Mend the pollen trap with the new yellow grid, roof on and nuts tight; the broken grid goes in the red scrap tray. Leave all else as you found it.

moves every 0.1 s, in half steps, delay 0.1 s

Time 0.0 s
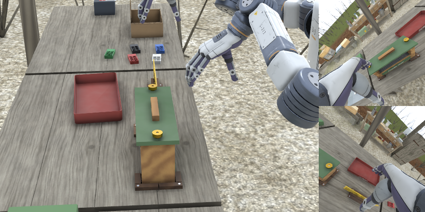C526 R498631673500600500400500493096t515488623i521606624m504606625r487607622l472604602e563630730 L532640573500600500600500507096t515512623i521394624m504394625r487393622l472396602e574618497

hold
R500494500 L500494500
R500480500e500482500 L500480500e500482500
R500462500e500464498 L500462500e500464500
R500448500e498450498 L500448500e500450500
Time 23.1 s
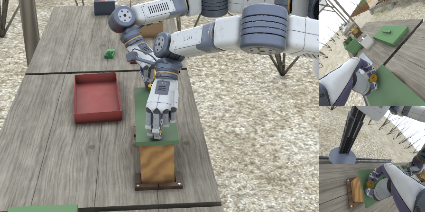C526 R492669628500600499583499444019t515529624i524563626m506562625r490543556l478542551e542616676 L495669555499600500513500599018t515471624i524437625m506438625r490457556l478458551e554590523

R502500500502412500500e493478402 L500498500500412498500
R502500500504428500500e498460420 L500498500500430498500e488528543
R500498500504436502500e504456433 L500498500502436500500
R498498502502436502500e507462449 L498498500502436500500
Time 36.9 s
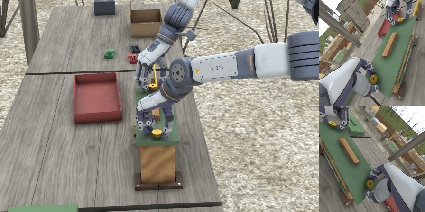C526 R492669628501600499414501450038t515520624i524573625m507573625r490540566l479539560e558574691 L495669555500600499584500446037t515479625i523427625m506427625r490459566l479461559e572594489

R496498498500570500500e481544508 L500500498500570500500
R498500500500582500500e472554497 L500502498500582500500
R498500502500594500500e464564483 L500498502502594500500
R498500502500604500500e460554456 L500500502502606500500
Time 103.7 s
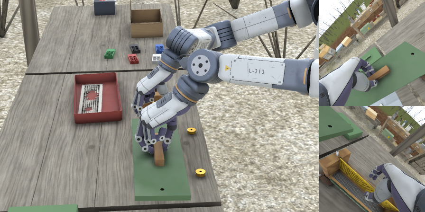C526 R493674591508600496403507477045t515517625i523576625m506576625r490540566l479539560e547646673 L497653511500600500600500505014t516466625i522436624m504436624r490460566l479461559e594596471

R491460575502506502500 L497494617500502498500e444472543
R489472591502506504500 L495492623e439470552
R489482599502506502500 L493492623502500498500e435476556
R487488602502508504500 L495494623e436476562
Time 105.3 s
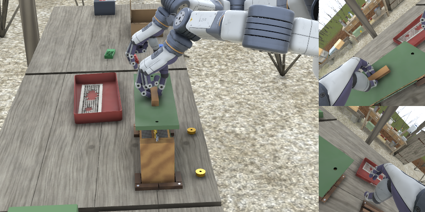C526 R485663657501600500400501494045t515517625i523576625m506576625r490540566l479539560e566638714 L494658592504600502600496504014t516466625i522436624m504436624r490460566l479461559e556589520

R501500506
hold
L500498500
hold
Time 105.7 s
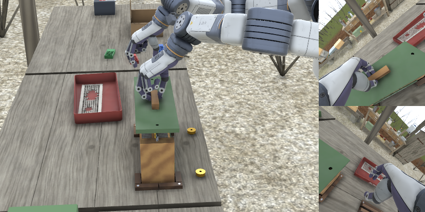C526 R485663658500600500400500494045t515517625i523576625m506576625r490540566l479539560e567638715 L494660591503600502600497504014t516466625i522436624m504436624r490460566l479461559e555590519

hold
hold
L500502500500500498500
L498506500
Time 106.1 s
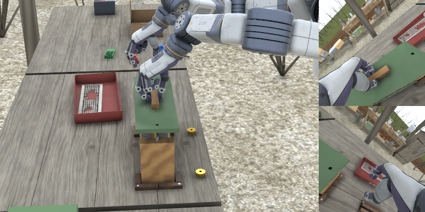C526 R485663658500600500400500494045t515517625i523576625m506576625r490540566l479539560e567638715 L494660591503600502600497504014t516466625i522436624m504436624r490460566l479461559e555590519

L498508500
L500508500
L500508500
L500508500
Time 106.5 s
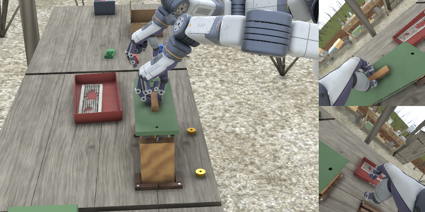C526 R485663658500600500400500494045t515517625i523576625m506576625r490540566l479539560e567638715 L494662591504600502600496504014t516466625i522436624m504436624r490460566l479461559e555591520

L500508500
L500510500
L500510500
L500510500
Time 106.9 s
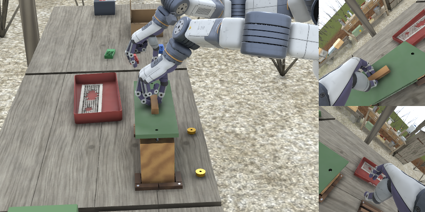C526 R485663658500600500400500494045t515517625i523576625m506576625r490540566l479539560e567638715 L494664591504600502600496504014t516466625i522436624m504436624r490460566l479461559e555592520

L500508500
L502510500
L502510500
L500510500
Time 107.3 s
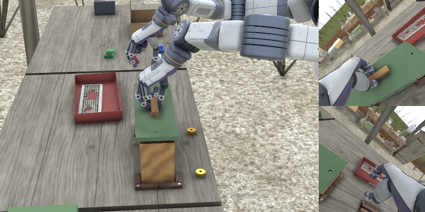C526 R485663658500600500400500494045t515517625i523576625m506576625r490540566l479539560e567638715 L494666591504600502600496504014t516466625i522436624m504436624r490460566l479461559e554593520

L500508500
L500508500
L500510500
L500508500
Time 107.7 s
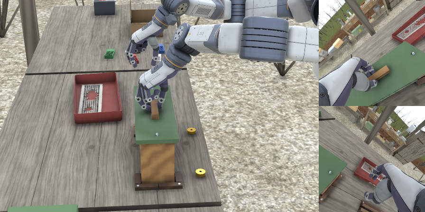C526 R485663658500600500400500494045t515517625i523576625m506576625r490540566l479539560e567638715 L494668591504600502600496504014t516466625i522436624m504436624r490460566l479461559e554594520

hold
L502500500
hold
hold
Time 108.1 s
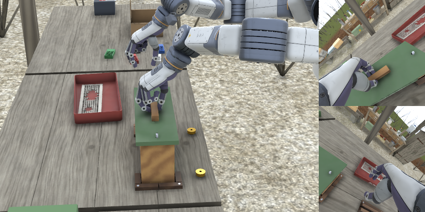C526 R485663658500600500400500494045t515517625i523576625m506576625r490540566l479539560e567638715 L494669591504600502600496504014t516466625i522436624m504436624r490460566l479461559e554595520

Rt500499500i500501500m500501500 L500500500t501478492i499511497m500510496
Lt500490497i500505498m500504498
Lt500501500i500499500m500499500
Lt500503500i500497500m500497500
Lt500504500i500496500m500496500
Lt500517499i500486501m500486501
Lt499518499i501485501m501487501
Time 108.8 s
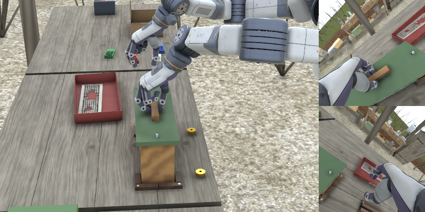C526 R485663658500600500400500494046t515516625i523577625m506577625r490540566l479539560e567638715 L494669591504600502600496504020t516469626i523433624m504433624r490460566l479461559e554595520

Lt499513499i501491501m502493501
Lt499504499i501500500
hold
Li500502500m501500500
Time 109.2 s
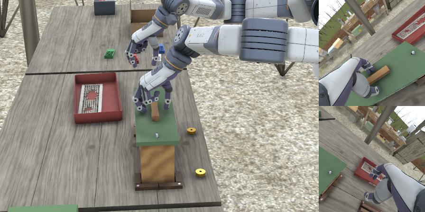C526 R485663658500600500400500494046t515516625i523577625m506577625r490540566l479539560e567638715 L494669591504600502600496504048t515485625i524421625m505423625r490460566l479461559e554595520

hold
R502498498 L500498500
R513498491500498500500 L500482500
R532496479500496500500 L500460500e508474497
R557498465500494500500 L517444490e515462487
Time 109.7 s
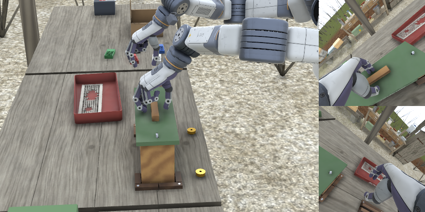C526 R485663658500600500400500494046t515516625i523577625m506577625r490540566l479539560e567638715 L494669591504600502600496504046t515484624i524423625m506423625r490460566l479461559e554595520

R578496453500492500500 L540442478e525458466
R589498443500492500500 L569464463e531468447
R595500437502490500500 L586492450e536478436
R592506433502490498500 L593518443498500500500
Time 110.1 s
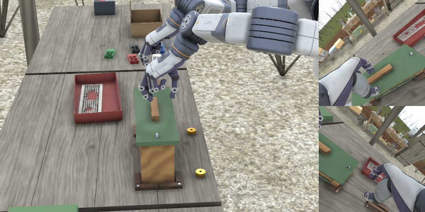C526 R498662650500600500401500490046t515516625i523577625m506577625r490540566l479539560e569639717 L500658588504600502600496504046t515484624i524423625m506423625r490460566l479461559e558588514

R590512433500488498500 L593530443
R586522434500488498500 L589540445498500502500
R582534434500486500500 L583550446
R560554438500486500500 L563566446498498502500e522530454
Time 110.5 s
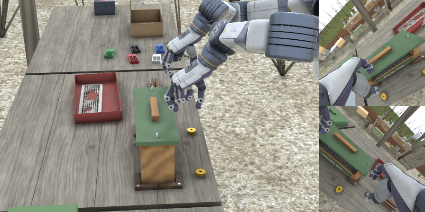C526 R516664637500600500402500482046t515516625i523577625m506577625r490540566l479539560e569642716 L518663577503600501600497504046t515484624i524423625m506423625r490460566l479461559e565588501

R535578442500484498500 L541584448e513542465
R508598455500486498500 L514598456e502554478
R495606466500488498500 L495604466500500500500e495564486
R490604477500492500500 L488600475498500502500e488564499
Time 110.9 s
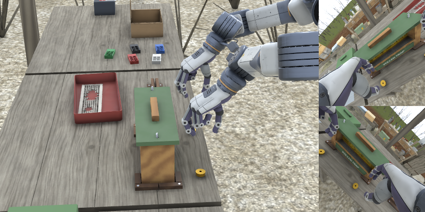C526 R524677626500600500404500473046t515516625i523577625m506577625r490540566l479539560e569650711 L527678567501600501600499505046t515484624i524423625m506423625r490460566l479461559e568595493

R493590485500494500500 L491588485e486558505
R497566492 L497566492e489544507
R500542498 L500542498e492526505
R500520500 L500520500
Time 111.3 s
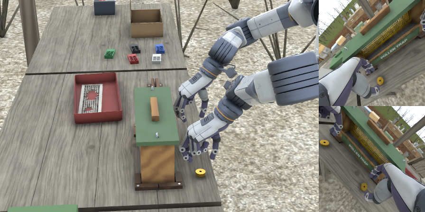C526 R523695623501600501405501469046t515516625i523577625m506577625r490540566l479539560e572657709 L526695563501600500600499505046t515484624i524423625m506423625r490460566l479461559e566606493

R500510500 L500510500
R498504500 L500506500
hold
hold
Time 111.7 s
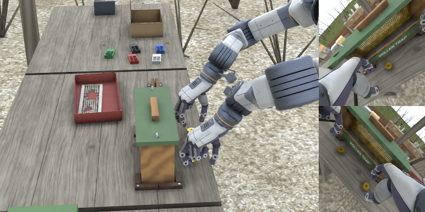C526 R523698622500600501405500469046t515516625i523577625m506577625r490540566l479539560e573658709 L526698563500600500600500505046t515484624i524423625m506423625r490460566l479461559e565608494

hold
R500500502500494500500 L497498508t500499500m500501500
R500502502500486500500 L494500517t500491499i500504499m500504499r500500499l500500499
R500504502498482500500 L490502525t500497500i500503500m500503500r500500501l500499500
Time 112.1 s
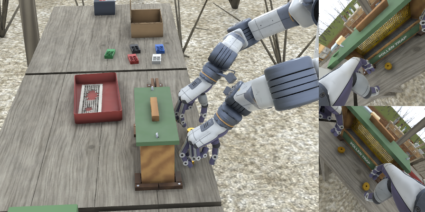C526 R523698622500600501406501466046t515516625i523577625m506577625r490540566l479539560e573658709 L525698564500600500600500505045t515484624i524423625m506423625r490460566l479461559e565608494

R498506502498482502500 L489504531t501490499i500506500m500505499r500500499l500500499
R498504500498482500500 L487504537t500501501i500499501m500500501r500500501l500500501
R500504500500480500500 L486504542t500502500i500499500
R500504500500480500500 L486506542t499505501e476508540
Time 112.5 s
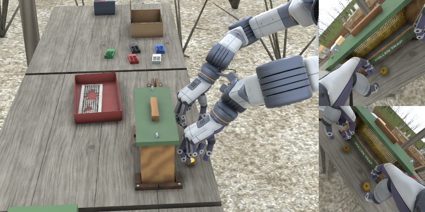C526 R523699623500600500411500455046t515516625i523577625m506577625r490540566l479539560e574656712 L523699570501600500600499505035t515477624i524427626m506427625r490460566l478461559e561610499

R498506502500480500500 L486508542e476506542
R498506502500480500500 L487512533500498502500t500501500e481512534
R498506502500482500500e499484510 L490516525e486514525
R500512500500482500500 L493522513e491516515
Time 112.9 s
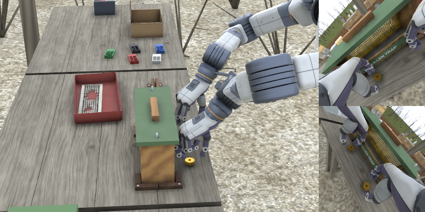C526 R522700623500600500417500444046t515516625i523577625m506577625r490540566l479539560e575654714 L520701578500600500600500506040t515481624i524425625m506426626r490460566l478461560e557611506

R500518500498484500500 L496522504e493516511
R502526500 L498522500e496512504
R500528500500496500500 L498520498m500498500
R498522498 L494516499
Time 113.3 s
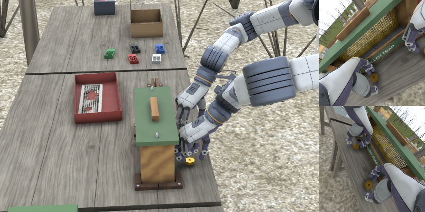C526 R523704623500600499423500437046t515516625i523577625m506577625r490540566l479539560e575653715 L520704579499600500600501506039t515481624i524425625m506428625r490460566l478461560e556614509

R496516498 Lm500497500
Lm500496500
R496504500 Lm500495500
Lm500494500
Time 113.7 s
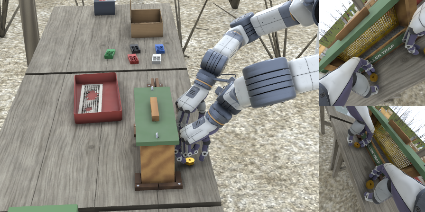C526 R523706623500600500423500436046t515516625i523577625m506577625r490540566l479539560e575654714 L520705579498600500600502506038t515481624i524425625m506429625r490460566l478461560e556615509

hold
Lm500493500
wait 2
R494504499 Lm500493501
R492504499
Lm500492501
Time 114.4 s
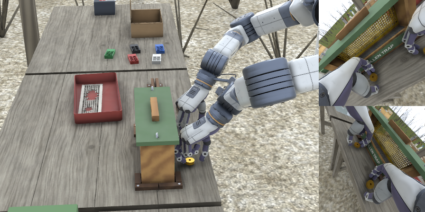C526 R523706623500600500423500436046t515516625i523577625m506577625r490540566l479539560e575654714 L521705579497600500600503506039t515481624i524425625m506427625r490460566l478461560e556615509

hold
hold
L496508496t500499500m500498500
L500508496t501491499i500504500m500504499r500500499l501500499
Lt501481496i499509498m500509497r500500497l501500497
